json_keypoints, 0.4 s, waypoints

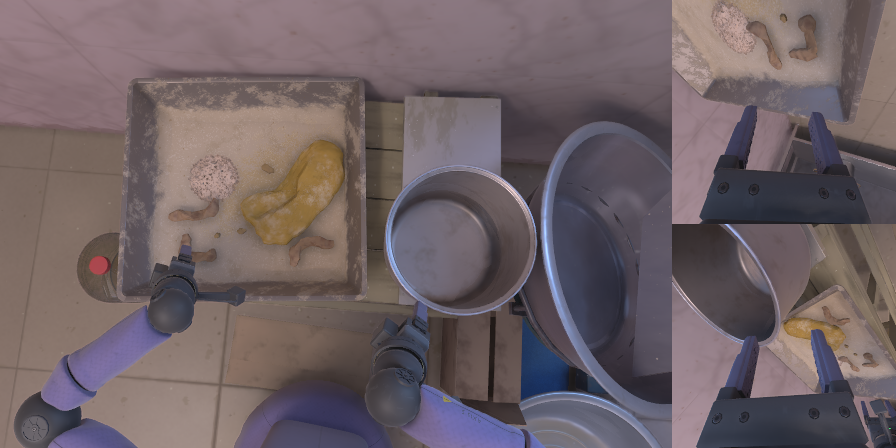R 433 -85 348, 46 -13 -88, -78 42 -47, 50. L 451 305 202, 38 29 -88, -92 19 -34, 50. Camera 445 20 1128, 14 3 -99, 20 -98 0
{"right": {"points": [377.8, -69.4, 453.1, 460.4, -99.2, 364.2, 406.3, -69.9, 331.4]}, "left": {"points": [405.6, 271.0, 308.0, 418.9, 311.8, 190.7, 483.1, 298.8, 214.0]}}

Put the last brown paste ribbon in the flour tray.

{"done": true}
